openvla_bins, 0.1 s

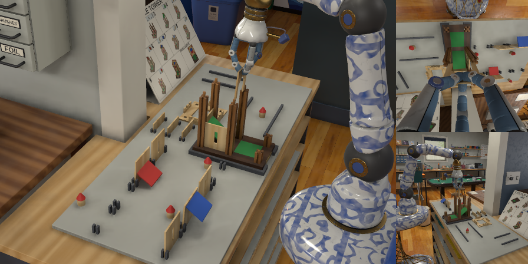R 129 -173 1499, -14 86 49, -81 19 -55, 0, tips 0 -5 146, 6 3 145, -9 6 146. Base. Camera 991, 4 -82 -57

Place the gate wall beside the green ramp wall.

128 129 129 128 128 128 18 128 128 128 128 128 128 128 128 128 128 128 128
